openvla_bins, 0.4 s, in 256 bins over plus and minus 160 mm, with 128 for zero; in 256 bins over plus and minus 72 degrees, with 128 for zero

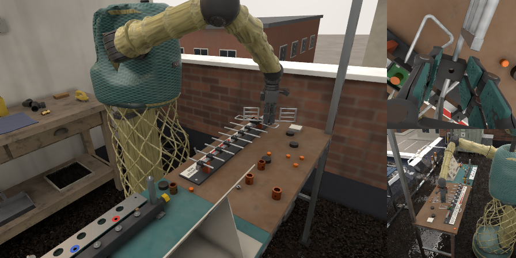R 375 -55 1175, 5 90 43, -22 43 -87, 35. Base. Camera 616, -5 -90 -44

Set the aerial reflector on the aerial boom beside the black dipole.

145 101 187 130 154 141 57 128 128 128
